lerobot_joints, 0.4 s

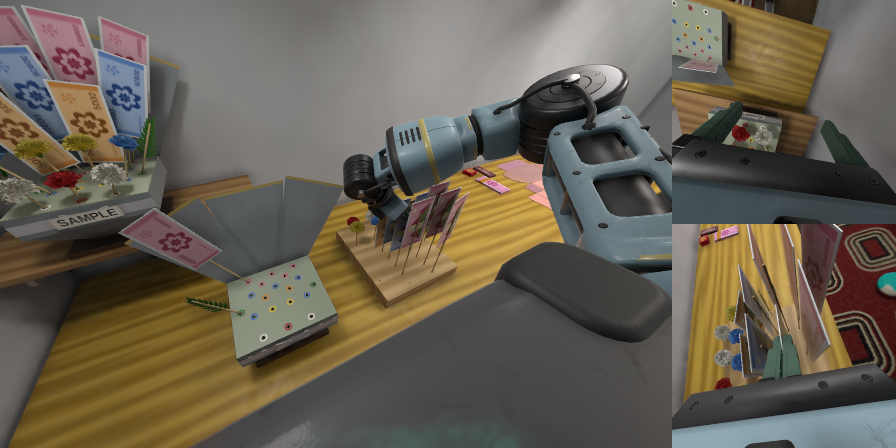R joints 124 42 -133 106 -101 100 149, 431 -407 269, -3 -71 -70, -100 4 0, 1. L joints 138 35 -107 53 -68 115 -162, 500 359 571, 0 1 -100, 1 100 1, 110. Torso joints 516. Base. Head -26 41. Camera 89 -37 649, 68 -33 -66, -43 -90 0
{"right_j1.pos": 124.0, "right_j2.pos": 42.3, "right_j3.pos": -133.4, "right_j4.pos": 105.9, "right_j5.pos": -100.8, "right_j6.pos": 100.3, "right_j7.pos": 149.1, "right_grip.pos": 1, "left_j1.pos": 137.9, "left_j2.pos": 34.6, "left_j3.pos": -106.8, "left_j4.pos": 52.9, "left_j5.pos": -67.9, "left_j6.pos": 115.3, "left_j7.pos": -162.2, "left_grip.pos": 100, "t1.pos": 516.3, "forward.pos": 0.0, "left.pos": 0.0, "turn_left.pos": 0.0, "pan.pos": -25.7, "tilt.pos": 41.3}

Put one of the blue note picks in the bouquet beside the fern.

{"right_j1.pos": 124.6, "right_j2.pos": 42.4, "right_j3.pos": -133.2, "right_j4.pos": 106.0, "right_j5.pos": -100.5, "right_j6.pos": 100.7, "right_j7.pos": 148.8, "right_grip.pos": 0, "left_j1.pos": 137.9, "left_j2.pos": 34.6, "left_j3.pos": -106.8, "left_j4.pos": 52.9, "left_j5.pos": -67.9, "left_j6.pos": 115.3, "left_j7.pos": -162.1, "left_grip.pos": 100, "t1.pos": 516.3, "forward.pos": 0.1, "left.pos": -0.1, "turn_left.pos": 0.0, "pan.pos": -25.7, "tilt.pos": 41.3}
